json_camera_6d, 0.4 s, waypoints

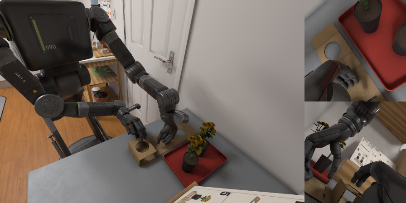R -50 167 643, 41 89 -21, 37 -37 -85, 38, tips 15 21 124, 23 75 125, 6 74 125, -10 41 63, -22 40 57. L 47 185 659, -48 86 20, -68 -21 -70, 36, tips 15 -21 125, 21 -72 125, 4 -72 125, -12 -73 122, -28 -75 109. Base. Camera 1339, 6 -81 -58
{"right": {"position": [-0.050, 0.167, 0.643], "rotation": [0.834, -0.265, 0.484, 0.374, -0.375, -0.849], "gripper": 0.038, "thumb": [0.015, 0.021, 0.124], "index": [0.023, 0.075, 0.125], "middle": [0.006, 0.074, 0.125], "ring": [-0.010, 0.041, 0.063], "little": [-0.022, 0.040, 0.057]}, "left": {"position": [0.047, 0.185, 0.659], "rotation": [0.560, 0.469, -0.683, -0.679, -0.213, -0.703], "gripper": 0.036, "thumb": [0.015, -0.021, 0.125], "index": [0.021, -0.072, 0.125], "middle": [0.004, -0.072, 0.125], "ring": [-0.012, -0.073, 0.122], "little": [-0.028, -0.075, 0.109]}, "base": [0.000, 0.000, 0.000]}

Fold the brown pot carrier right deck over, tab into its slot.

{"right": {"position": [-0.058, 0.158, 0.651], "rotation": [0.834, -0.265, 0.484, 0.373, -0.375, -0.849], "gripper": 0.038, "thumb": [0.015, 0.021, 0.124], "index": [0.024, 0.073, 0.125], "middle": [0.007, 0.073, 0.125], "ring": [-0.010, 0.041, 0.065], "little": [-0.021, 0.040, 0.058]}, "left": {"position": [0.045, 0.188, 0.663], "rotation": [0.561, 0.471, -0.681, -0.673, -0.220, -0.706], "gripper": 0.044, "thumb": [0.015, -0.021, 0.125], "index": [0.021, -0.072, 0.125], "middle": [0.004, -0.087, 0.129], "ring": [-0.012, -0.073, 0.122], "little": [-0.028, -0.075, 0.109]}, "base": [0.000, 0.000, 0.000]}
